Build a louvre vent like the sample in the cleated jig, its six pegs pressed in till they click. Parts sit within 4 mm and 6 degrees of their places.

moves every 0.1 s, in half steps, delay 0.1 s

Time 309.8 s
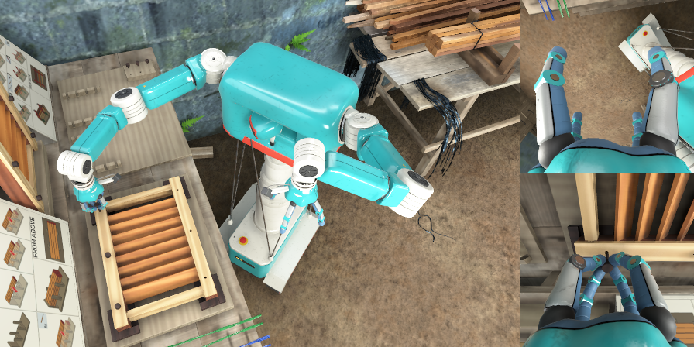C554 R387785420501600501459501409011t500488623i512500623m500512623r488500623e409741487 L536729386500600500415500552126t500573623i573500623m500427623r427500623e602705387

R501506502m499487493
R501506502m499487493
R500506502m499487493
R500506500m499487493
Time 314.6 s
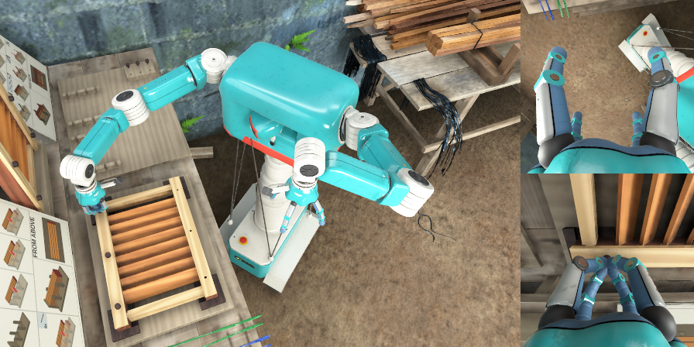C554 R387791420500600501459501409001t500492622i506500621m500507621r494500621e409744488 L537729387500600500415500552126t500573623i573500623m500427623r427500623e602705387

hold
Rt500499501i501500501m500501501r499500501
Rt500502499i496500498m500496498r504500498
Rt500506497i491500495m500490495r509500495
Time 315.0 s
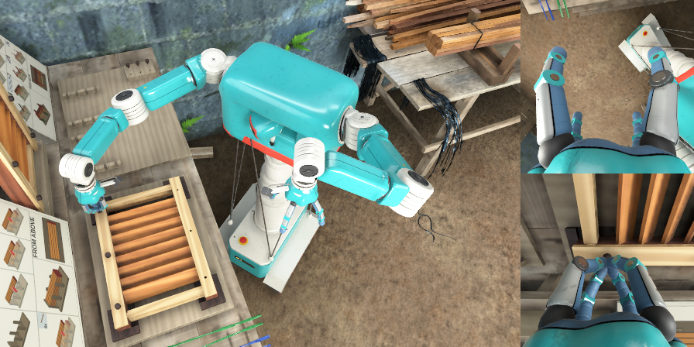C554 R387789420501600501459501409002t500492622i507500621m500507622r493500622e409744488 L536729386500600500415500552126t500573623i573500623m500427623r427500623e602705387

Rt500499501i502500501m500501501r498500501
R501490502t500492501i509500501m500508501r491500501
R501472502t500489501i513500502m500512501r487500502
R499458514500498500500t500491500r489500501
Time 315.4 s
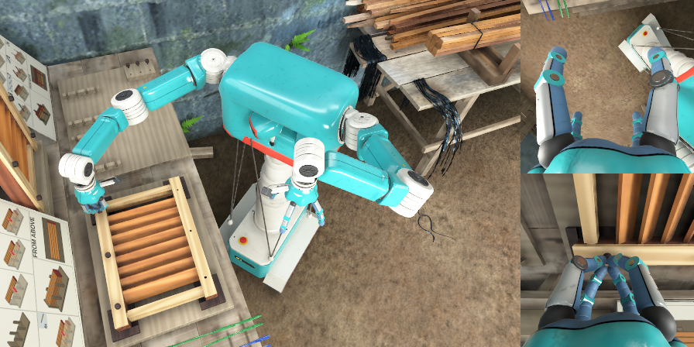C554 R387788420501600501459501409010t500488623i511500622m500511623r489500622e409743488 L536729386500600500415500552126t500573623i573500623m500427623r427500623e602705387

R490462549500496500500
R481474584500494500500i503500500r497500500
R477488601500492500500
R478494608500492500500
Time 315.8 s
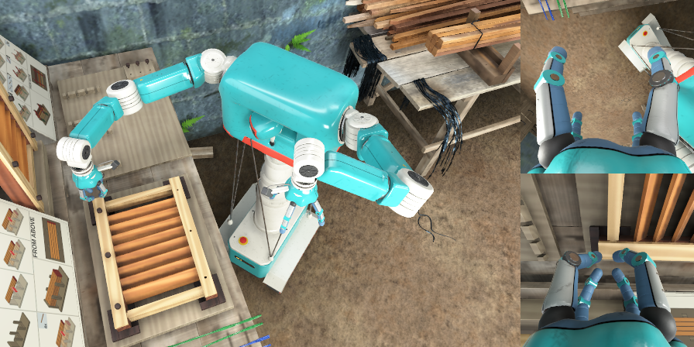C554 R384782432500600501462501408025t500481623i519500623m500519623r480500623e404742497 L536729386500600500415500552126t500573623i573500623m500427623r427500623e602705387

R479496608500492500500
R479498608500490500500
R478498606500490498500
R478498608500492498500
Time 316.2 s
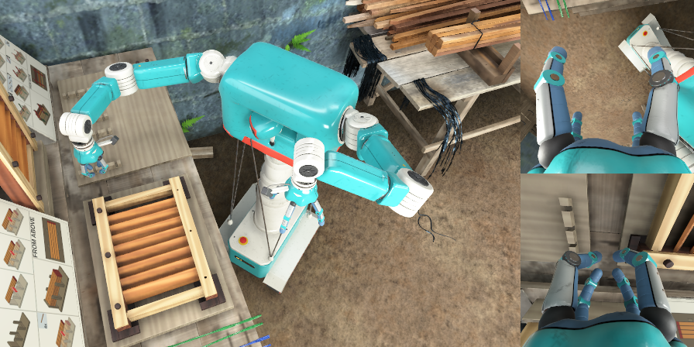C554 R380782455500600501468501405026t500481623i520500623m500520623r480500623e397744520 L536729386500600500415500552126t500573623i573500623m500427623r427500623e602705387

R478496608500492500500e499470605
R479496604502492500500
R482496590502494500500
R487498569500494500500
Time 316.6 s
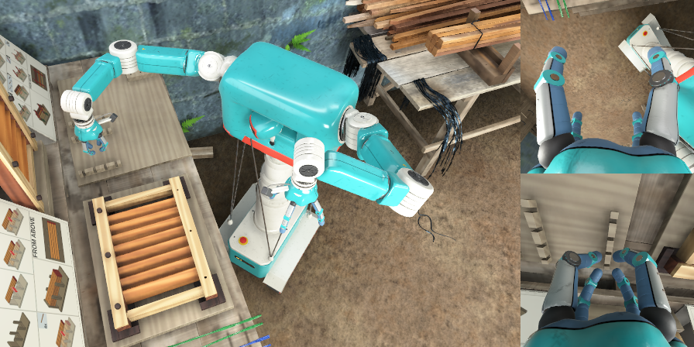C554 R375781477500600502474501404026t500481623i520500623m500520623r480500623e396738543 L536729387500600500415500552126t500573623i573500623m500427623r427500623e602705387

R490498547
R495498530500498500500
R499498514
hold
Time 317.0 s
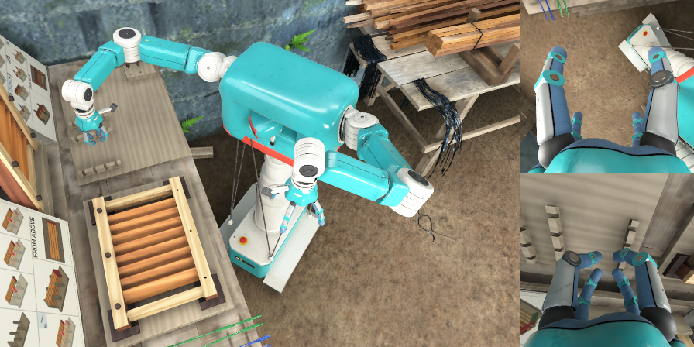C554 R373782486500600501476501403026t500481623i520500623m500520623r480500623e398733553 L536729387500600500415500552126t500573623i573500623m500427623r427500623e602705387

hold
hold
B499500494
B496500481
R501496504 B493500463
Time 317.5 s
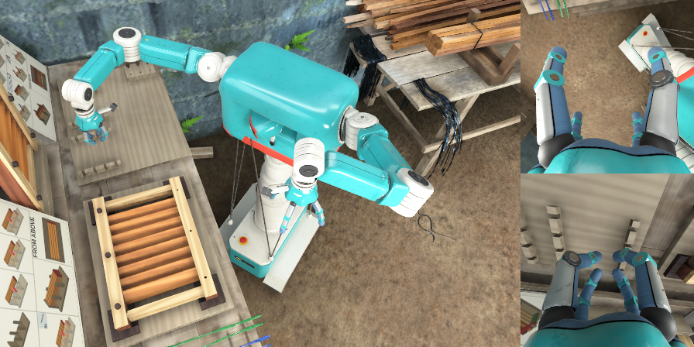C554 R373782487500600501476501403026t500481623i520500623m500520623r480500623e399733554 L536729386500600500415500552126t500573623i573500623m500427623r427500623e602705387

L501496506 B490499449
R501496506 B488498439
L498498500 B488496431
R500498502 B488495427
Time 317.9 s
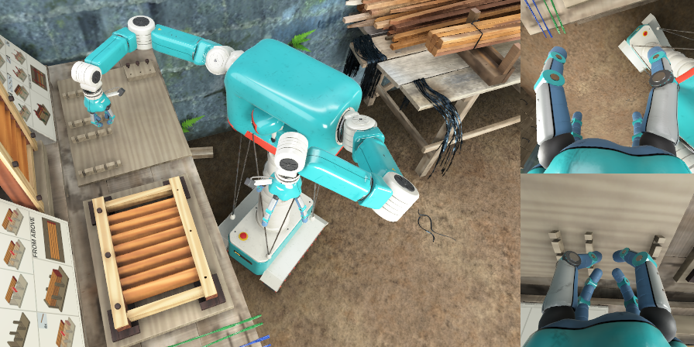C554 R376781511500600501464501407026t500481623i520500623m500520623r480500623e409733574 L525729391500600500422500562126t500573623i573500623m500427623r427500623e590705382

B488493430
B490491438
B492489450
B495488468
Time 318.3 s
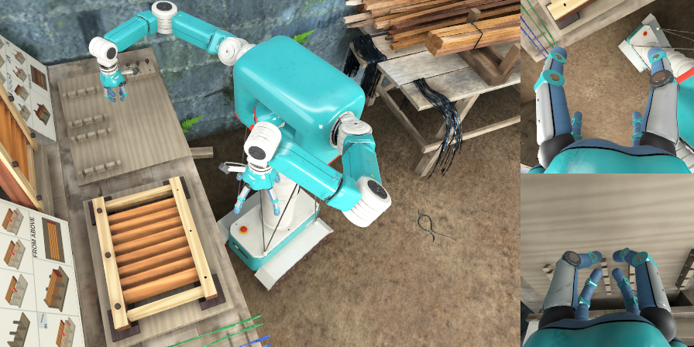C554 R383781541500600501449501414026t500481623i520500623m500520623r480500623e426732597 L510729397500600500433500574126t500573623i573500623m500427623r427500623e572705378

R500498498
R499498494 L504498498
hold
hold
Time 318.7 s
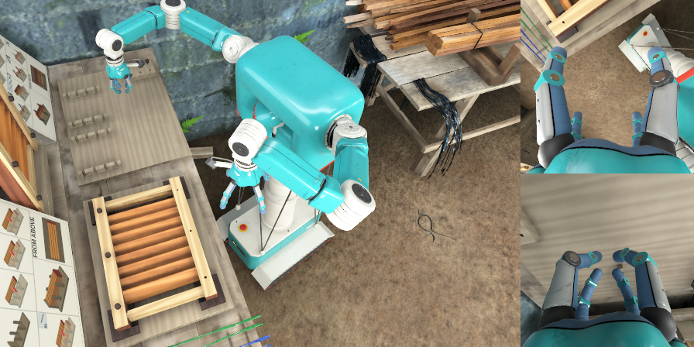C554 R385782549501600501444501417026t500481623i520500623m500520623r480500623e432733604 L503729399501600500438500578126t500573623i573500623m500427623r427500623e565705377

hold
hold
hold
R503498506 B500500500
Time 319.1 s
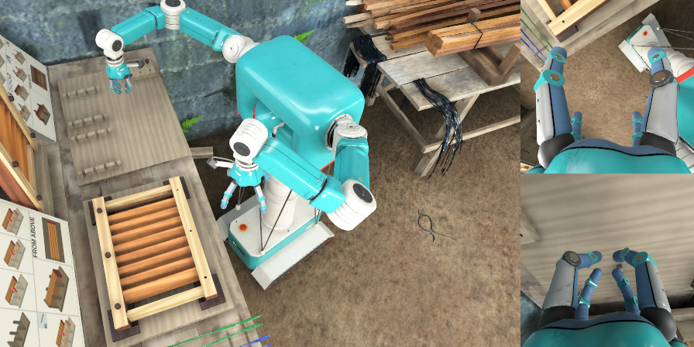C554 R385782549500600501444501417026t500481623i520500623m500520623r480500623e432733603 L503729399501600500438500578126t500573623i573500623m500427623r427500623e565705377

R505498524500498500500
R505502546500496500500
R515500581498492500500
R520502608498490502500
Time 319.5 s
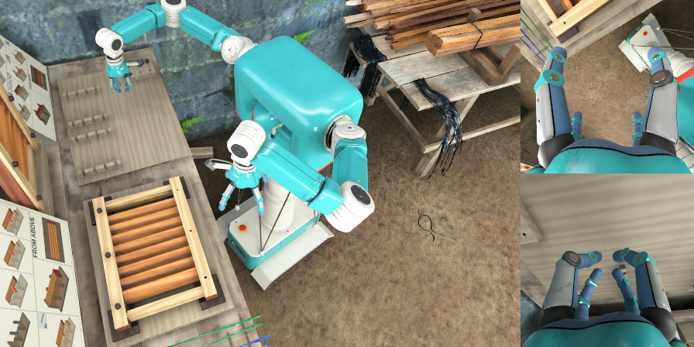C554 R384782553501600502445502416026t500481623i520500623m500520623r480500623e434730606 L502730398501600500438500578126t500573623i573500623m500427623r427500623e565705376

R519506617500490500500
R517506619500490500500
R518504623500490500500e553396486
R518502627500490502500
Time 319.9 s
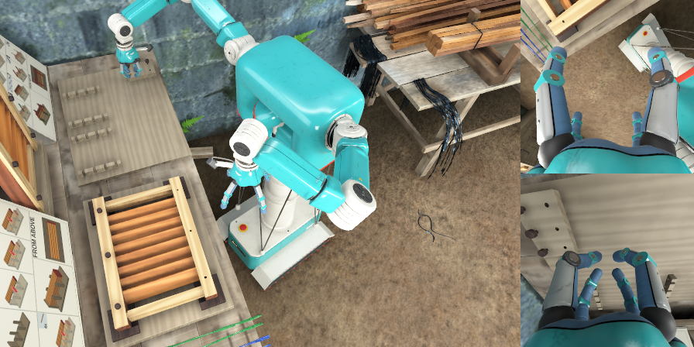C554 R389784578501600501452501413026t500481623i520500623m500520623r480500623e448706612 L503729399501600500438500578126t500573623i573500623m500427623r427500623e565705377

R518504623498488502500
R517506621500488500500
R516510605500490500500
R513514581500492500500
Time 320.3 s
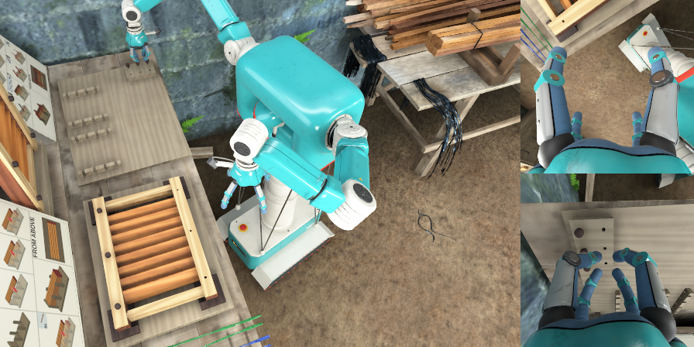C554 R393785604500600500459500409026t500481623i520500623m500520623r480500623e456695611 L504729399501600500438500578126t500573623i573500623m500427623r427500623e565705377

R509520547
R504524518
R500516504
hold
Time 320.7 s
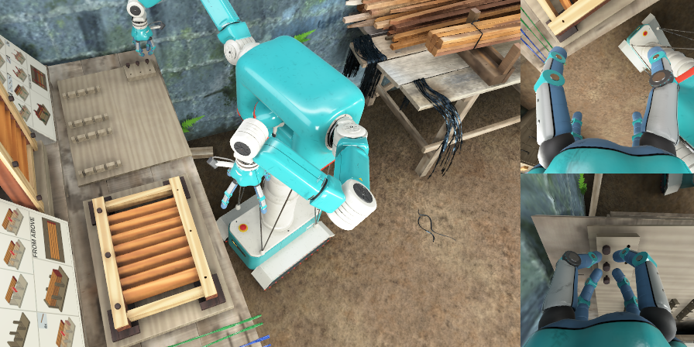C554 R395790616500600500462500408026t500481623i520500623m500520623r480500623e456697612 L504729399500600500438500578126t500573623i573500623m500427623r427500623e565705377

hold
hold
hold
hold
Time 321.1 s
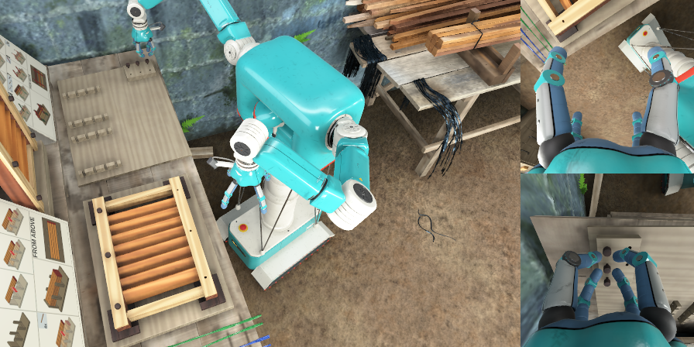C554 R395790616500600500462500408026t500481623i520500623m500520623r480500623e456697613 L504729399500600500438500578126t500573623i573500623m500427623r427500623e565705377

hold
R500512500502500500500
R498526500
R498536498
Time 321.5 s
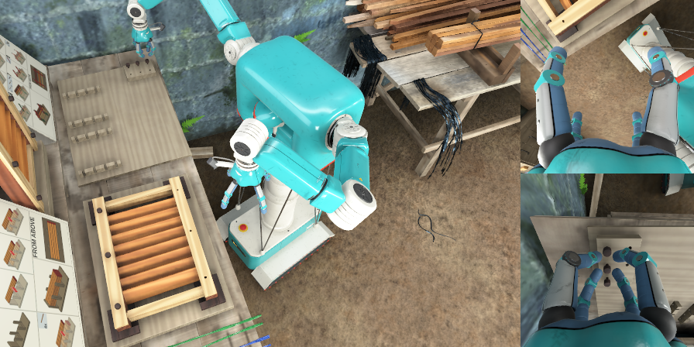C554 R395791616500600501462500408026t500481623i520500623m500520623r480500623e455698613 L504729399500600500438500578126t500573623i573500623m500427623r427500623e565705377

R500538500502500500500
R502534502
R500524500500500500500
R500510500
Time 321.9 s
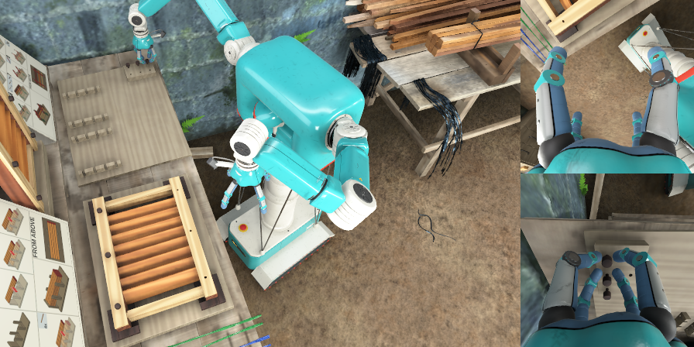C554 R394800616500600502462502408026t500481623i520500623m500520623r480500623e452703614 L504729399500600500438500578126t500573623i573500623m500427623r427500623e565705377

hold
hold
Rt500504500i496500500m500495500r504500500
Ri495500500r505500500
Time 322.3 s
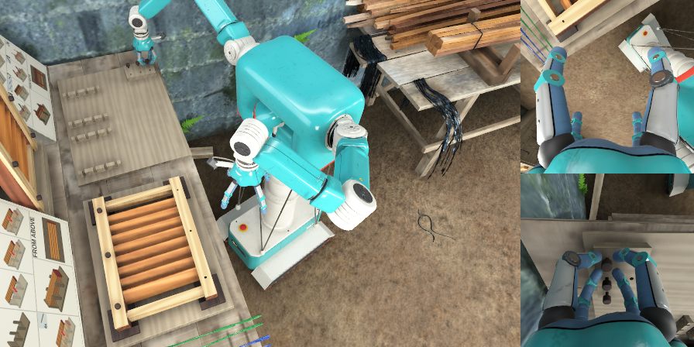C554 R394801615501600501462502408026t500481623i520500623m500520623r480500623e452704614 L504729399500600500438500578126t500573623i573500623m500427623r427500623e565705377

Rt500505500i495500500m500494500r505500500
Rt500505500i495500500m500494500r506500500
Rt500505500i495500500m500494500r506500500
Rt500505500i495500500m500494500r506500500
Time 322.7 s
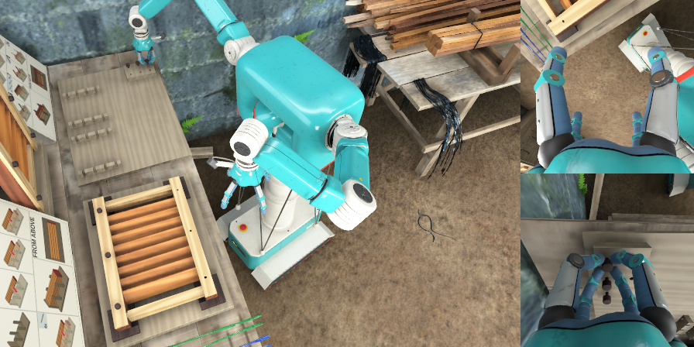C554 R394801615500600501462502408015t500486623i515500623m500514624r485500623e452704614 L504729399501600500438500578126t500573623i573500623m500427623r427500623e565705377

Rt500501499i498500499m500497498r502500499
Rt500504497i493500496m500492495r507500496
Rt500508495i488500493m500487492r512500493
Rt500510495i486500493m500485492r514500492
